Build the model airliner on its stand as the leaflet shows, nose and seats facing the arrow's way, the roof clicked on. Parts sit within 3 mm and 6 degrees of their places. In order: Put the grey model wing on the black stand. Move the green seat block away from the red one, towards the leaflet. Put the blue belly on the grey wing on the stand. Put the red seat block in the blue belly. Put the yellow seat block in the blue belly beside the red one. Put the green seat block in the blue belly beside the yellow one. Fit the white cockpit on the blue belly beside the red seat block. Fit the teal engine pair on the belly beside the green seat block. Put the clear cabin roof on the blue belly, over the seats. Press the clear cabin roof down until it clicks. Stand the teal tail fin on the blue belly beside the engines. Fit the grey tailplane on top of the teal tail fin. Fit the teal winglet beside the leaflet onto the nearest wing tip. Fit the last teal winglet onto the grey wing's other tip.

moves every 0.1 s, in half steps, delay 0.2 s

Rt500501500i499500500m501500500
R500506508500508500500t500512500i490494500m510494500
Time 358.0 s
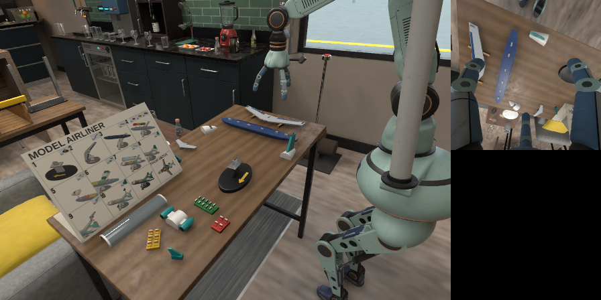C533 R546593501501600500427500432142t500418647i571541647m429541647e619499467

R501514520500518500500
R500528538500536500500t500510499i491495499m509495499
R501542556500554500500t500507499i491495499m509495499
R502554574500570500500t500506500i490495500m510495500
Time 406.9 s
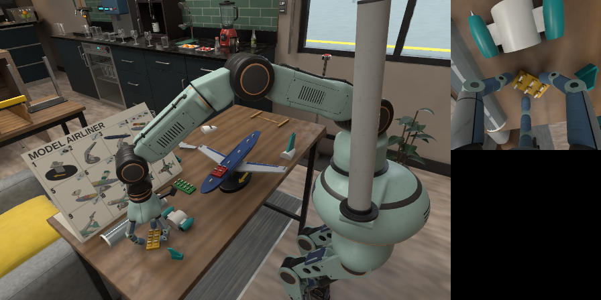C533 R440654380500600500514500401048t500467646i528516646m472516646e511549406

Rt500502500i497498500m503498500
R498502500t500505499i492496498m508496498
Rt500508498i489494496m511494496
Ri490494496
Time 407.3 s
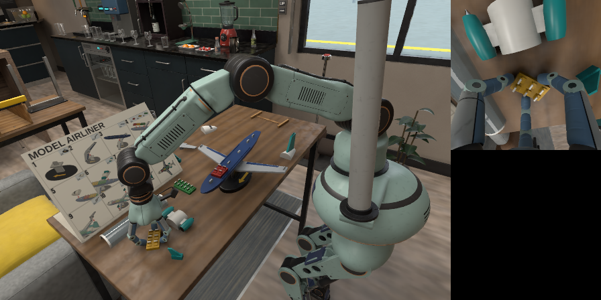C533 R440655380500600500514500401042t500470646i525514646m475514646e511550406

Rt500507498i490494497m510495497
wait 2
R500482500i490495497
R502458502
R507432512500502500500
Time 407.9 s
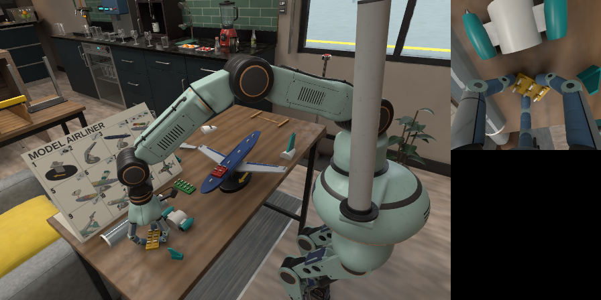C533 R440654380500600500514500401039t500472646i524513646m477513646e511549406

R514416525500506500500
R525416547500512500500
R536426568500516500500
R547446585500522498500
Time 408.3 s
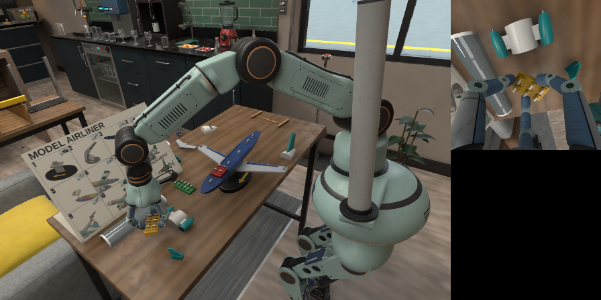C533 R443637386499600500509500400039t500472646i524514646m477513646e517536411

R556462599500526498500
R564470602502526498500
R572470598502528500500
R580472589500528500500
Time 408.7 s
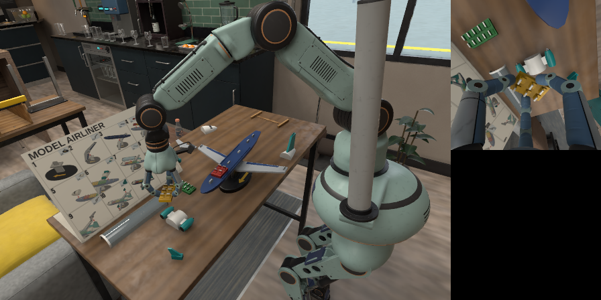C533 R455628407500600500491500400039t500472646i524514646m477513646e528521423

R587472581500526498500
R597472572502526498500
R600474564502528498500
R602474558502528498500
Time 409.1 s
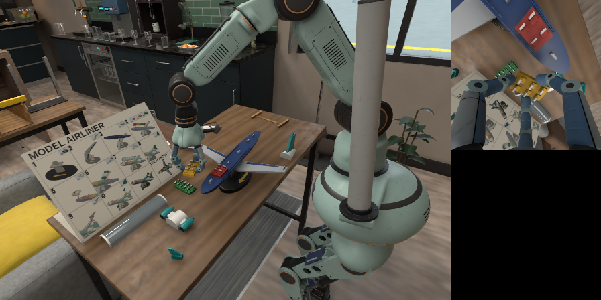C533 R474621425499600500470500404039t500472646i524514646m477513646e545508432

R597480552502524498500
R579504541500520498500
R556528529500514498500
R529540516
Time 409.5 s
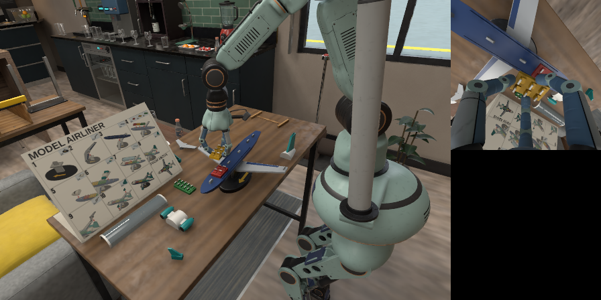C533 R495619437499600500452500412039t500472646i524514646m477513646e561500435

R510538505502502498500
R502522500
R500506500
hold
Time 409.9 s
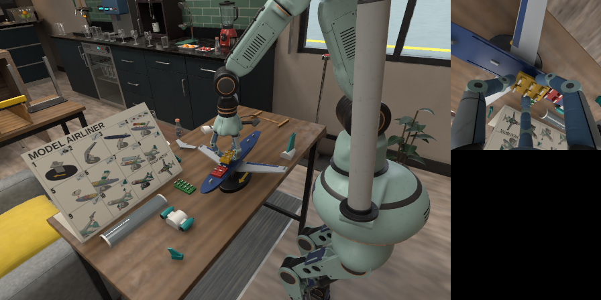C533 R498626439500600501451501413039t500472646i524514646m477513646e559501436

hold
hold
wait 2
R500510500498500500500
R500518500498500502500
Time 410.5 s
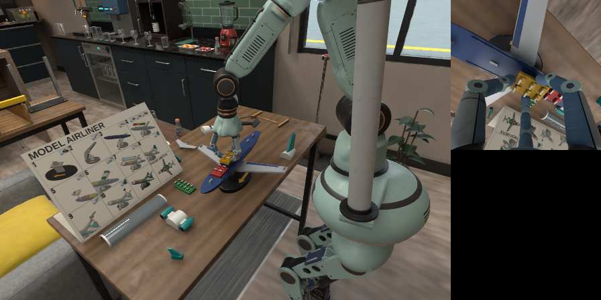C533 R498625439500600501451501413039t500472646i524514646m477513646e559501436

R500516500i489496496m510495496
R500510500
R500506500
R500504500
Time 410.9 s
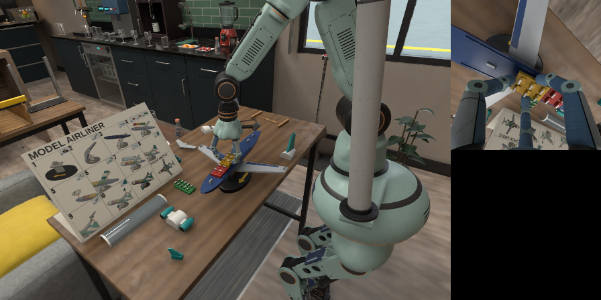C533 R498629439500600500451500413039t500472646i524514646m476513646e557502436

hold
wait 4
Rt500503499i495498498m505498498
Rt500501500i499500500m501500500
Rt500498500i502501500m498501500
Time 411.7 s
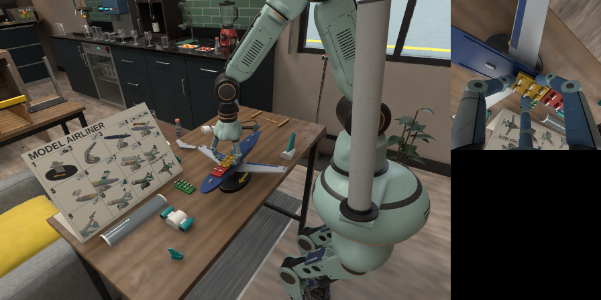C533 R498629439500600500451500413039t500472646i524514646m476513646e557502437

Rt500498500i502501500
Rt500498500
Rt500499500
Rt500501500i501501500m498501500
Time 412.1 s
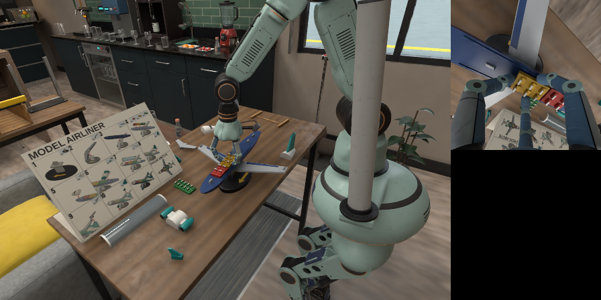C533 R498629439500600500451500413044t500470646i526515646m474515646e557502436

Rt500501500
Rm499501500
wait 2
R500480500
R496458500500502500500t500498500i502501500m499501500
R476452499498510500500t500497500m498501500
R452462499498520500500
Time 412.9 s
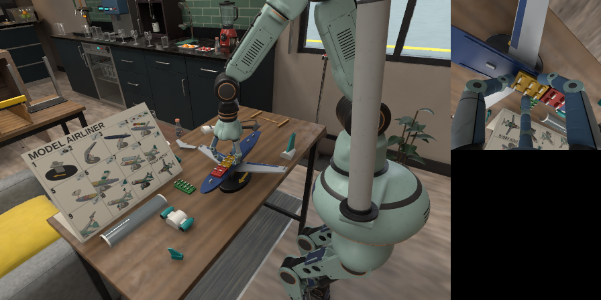C533 R497625439499600500450500413046t500470646i527516646m473515646e560501436

R420488499500532500500t500498501i502501501
R396514498500542498500
R384526499500546500500m499501500
R382530501500548502500
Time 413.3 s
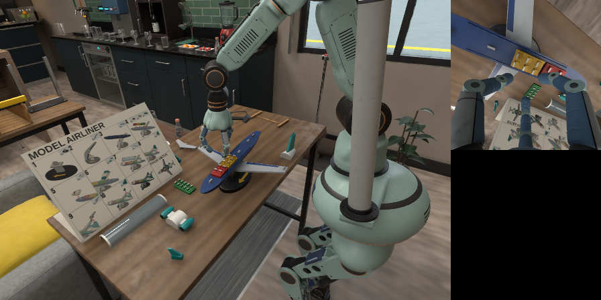C533 R481621438500600500432500427051t500467647i529517647m471516646e550505436

R394544500500544502500
R408558500500538500500
R434572500500528502500
R464576500500516502500
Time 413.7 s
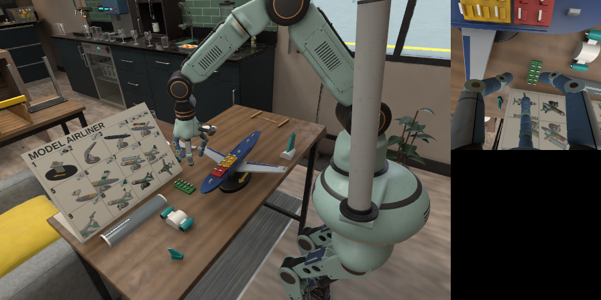C533 R458631438501600500411501453052t500467647i529517647m470517646e530520436

R484566501
R496546500
R500522500
R500506500500500502500
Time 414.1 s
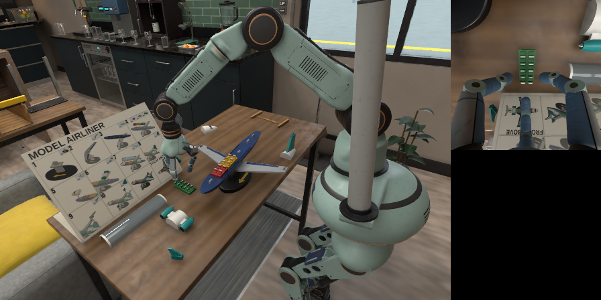C533 R453644438501600500408501460052t500467647i529517647m470517646e521529436

hold
hold
hold
R498514500
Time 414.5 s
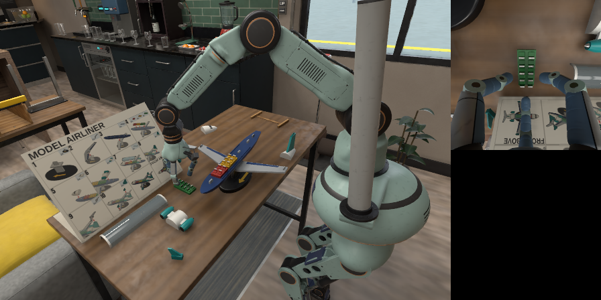C533 R453645438500600500408500460052t500467647i529517647m470517646e521529436

R498528500500502500500
R498538500
R498536500t500501500i499499500
R498530500t500504499i495497499m504498499
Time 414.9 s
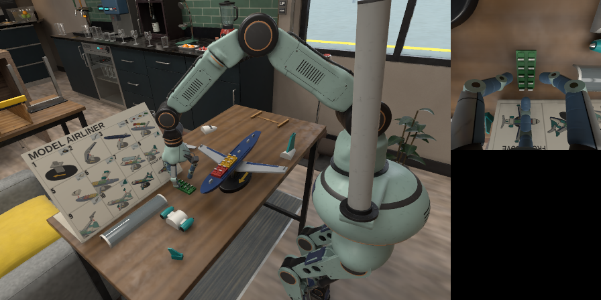C533 R452651438500600500408500461052t500467647i529517647m470517646e519532436

R500522500t500502500i498499500m502499500
Rt500503499i496497499m504498499
R500504502t500499501i501500501m500500501
Rt500511501i491494501m509495501
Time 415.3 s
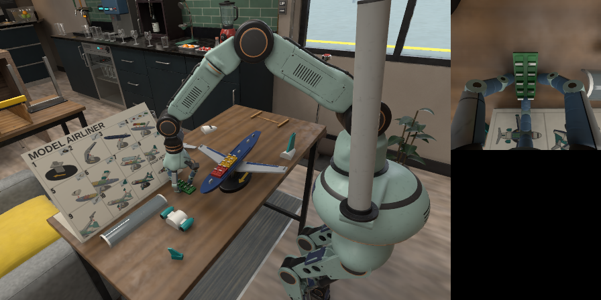C533 R452655438500600500408500461045t500470646i526516646m473515646e517535436

Rm509495501
R500506500t500502499i497498499m502499499
Rt500503497i494496496m505497496
Rt500507495i489494494m509494494
Rm510494496
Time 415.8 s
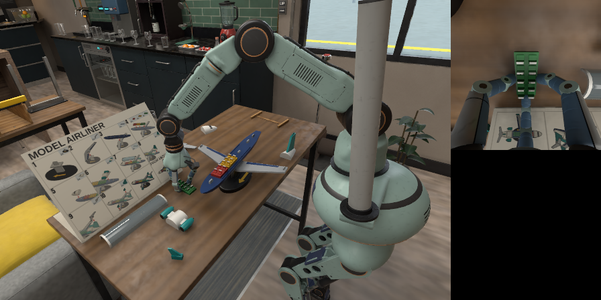C533 R452655438500600500408500461040t500472647i525514647m476514647e517535437

Rm509495497
hold
hold
R500482500
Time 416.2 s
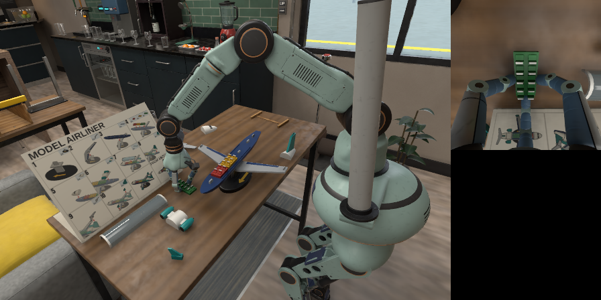C533 R452655438500600500408500461038t500473646i523514646m477513646e517535437

R500458500
R504432502500504500500
R512414503500508500500
R527410508500518500500
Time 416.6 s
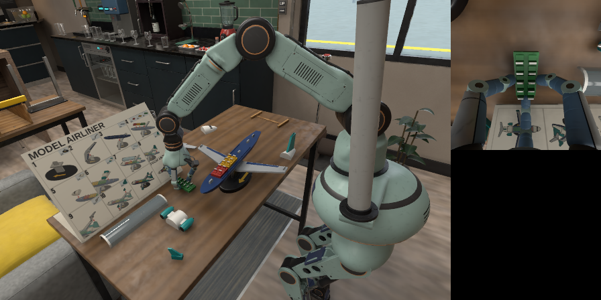C533 R453647438500600500408500462038t500473646i523514646m477513646e521530436

R543414513500532500500i491493497
R563426520498548500500
R584438527498562498500
R596454532500572498500
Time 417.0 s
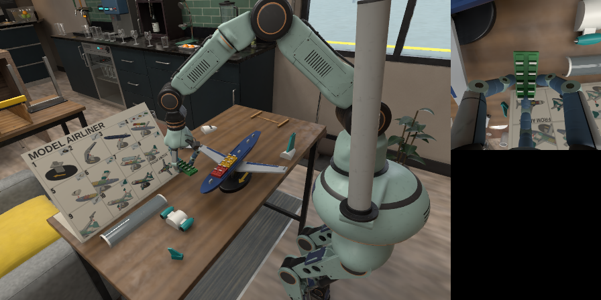C533 R462628441499600500401499485038t500473646i524514646m477513646e534516437

R600470532500576498500
R602476532498578498500
R602478532498576498500
R600480532500576498500
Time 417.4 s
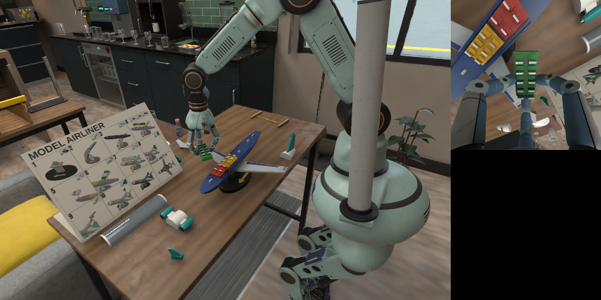C533 R481621447499600500406499533038t500473646i524514646m477513646e552505439

R594486530500572498500
R578508525500558498500
R557530517500542498500
R529540508500524498500
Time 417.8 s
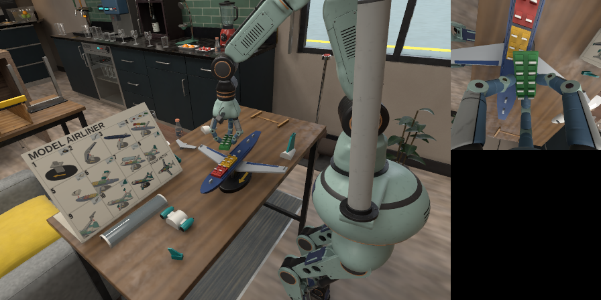C533 R504618455499600500441500580038t500473646i524514646m477513646e567498439

R510538503
R502522502
R500506500500500500500
hold
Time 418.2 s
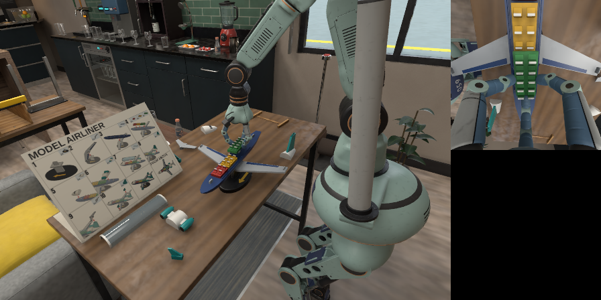C533 R508626456500600499450500586038t500473646i524514646m477513646e565499440

R500500500
hold
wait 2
R504508504500500502500t500507498i491493496m507494497
R508514508502500502500
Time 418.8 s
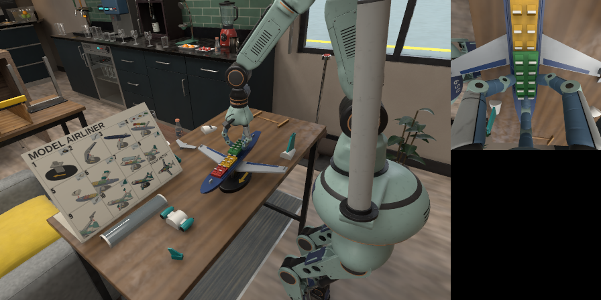C533 R508626456500600499450500586038t500473646i524514646m477513646e565499440

R506512506502500502500
R504506504
R502508502
R500508500
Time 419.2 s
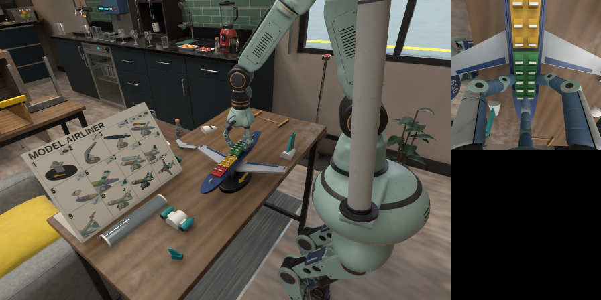C533 R509628457498600500450499587038t500472646i523513646m477512646e564500441

R500506500
R500504500
hold
hold
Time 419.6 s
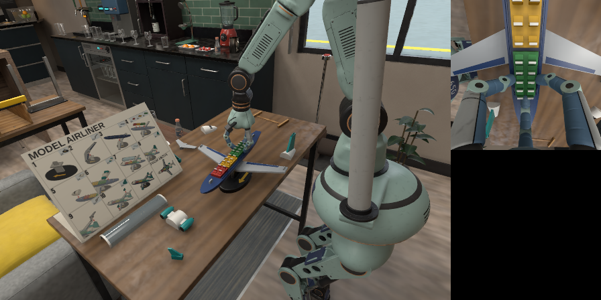C533 R509629457498600500450499586038t500472646i523513646m477512646e563500441

hold
Ri492492496m508496497
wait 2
Rt500504499i496496498m504498499
Rt500501500i499500500m500499500
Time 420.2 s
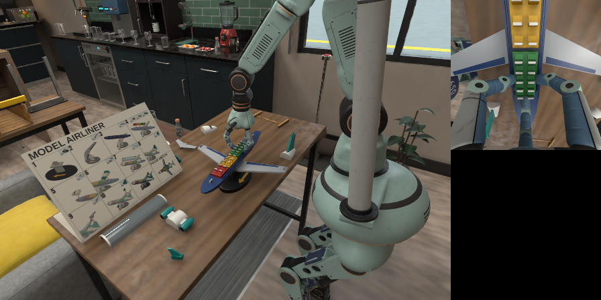C533 R509629457498600500450499586038t500472646i524513646m477513646e563500441

Rt500498500i501501500m498501500
Rt500497500i502502500m497501500
Ri502501500
hold
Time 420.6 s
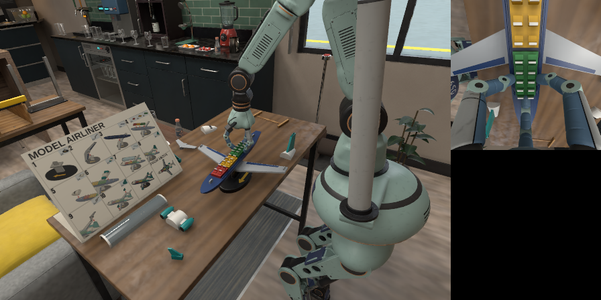C533 R509629457498600500450499586041t500470646i525514646m475514646e563500441

hold
Ri502501500
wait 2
R500480502
R498460506500504500500t500494500i507504501m494503500
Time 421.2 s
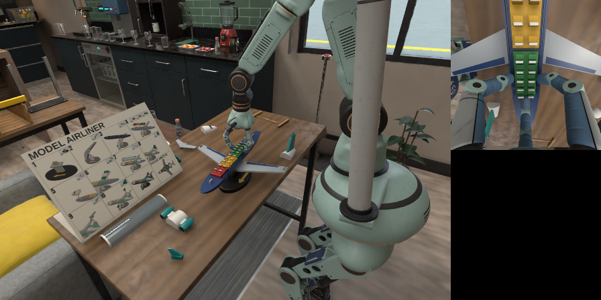C533 R509630457498600500450499586045t500469646i526515646m474514646e563500441

R491452521498512500500t500492500i508504500m492505500
R483460543496522498500t500493500i506504500
R468484572494536496500i503502500
R460510593494550496500
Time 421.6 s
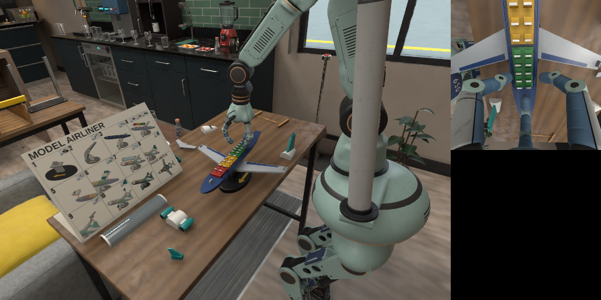C533 R507620462499600499458500591060t500462646i533519646m467518646e567499440

R454524605494556498500t500499500m499501500
R455526611492558498500
R455526613492560500500
R453526615492560502500
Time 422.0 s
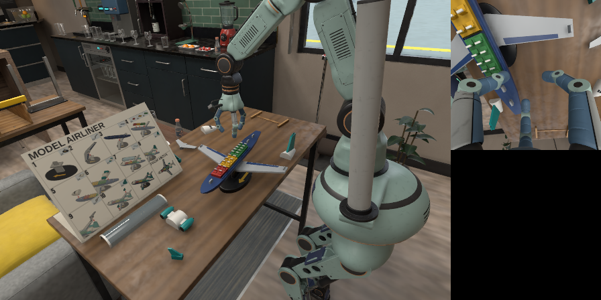C533 R498623481500600494492506599063t500460646i534519646m466519646e555507452

R451526615492560502500
R453526613494560502500
R453528615494560504500
R455526611494558506500
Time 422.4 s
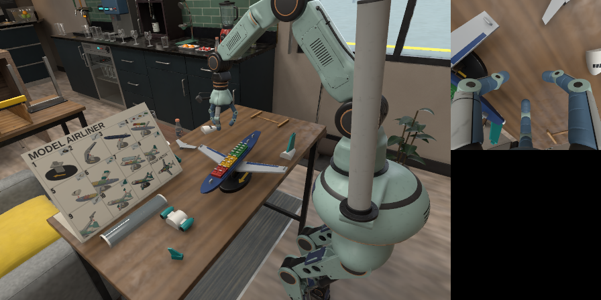C533 R488629506495599488537513592063t500460646i534519646m466520646e544520468

R453526611494560506500
R454526607496558508500
R461530591496548508500
R470534568498538506500
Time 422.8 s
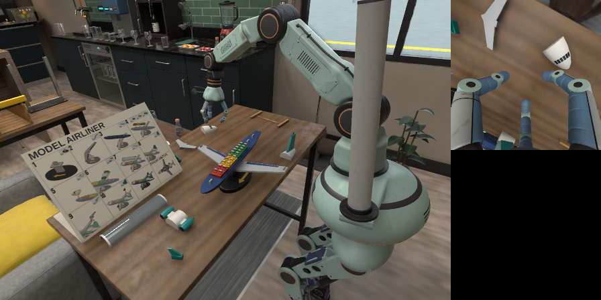C533 R476635533485598487576520562063t500460646i534519646m466520646e539538483

R480536539500522504500
R491534515502508502500
R498522504
hold
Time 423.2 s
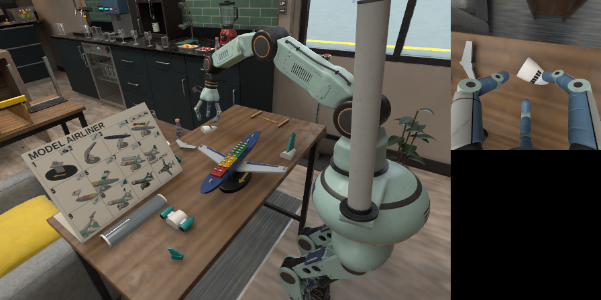C533 R471642543481597489585522547063t500460646i534519646m466520646e536550489

R500500500
hold
hold
R500514498
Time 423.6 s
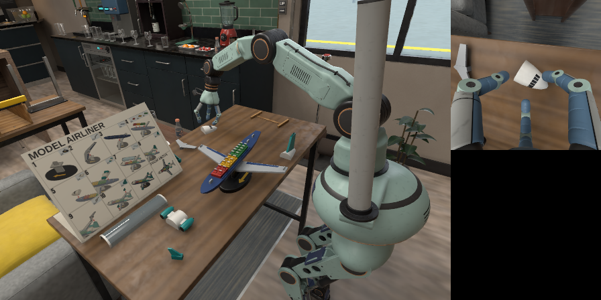C533 R471644543481598489586522547063t500460646i534519646m466520646e536550489

R500530496
R500538498
R502538500
R502532500t500504500i495498500m504498500
